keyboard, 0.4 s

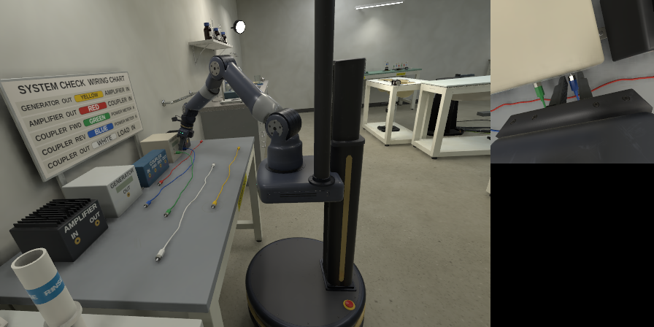R -404 392 1286, -41 91 5, 11 0 99, 22. Base. Camera 444, -4 38 92, 99 10 0

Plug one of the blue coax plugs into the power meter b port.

> d2 r1 x22
